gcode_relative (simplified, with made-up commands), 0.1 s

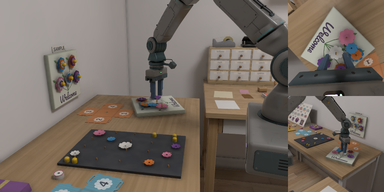R 555 -201 864, 1 0 -100, 25 97 0, 45. Base. Camera 199 814 1175, 37 -89 -28, -93 -38 -2

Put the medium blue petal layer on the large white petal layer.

G91 G1 X-0.2 Y2.9 Z0.4 A-0.1 B-0.2 C1.2 S44.9
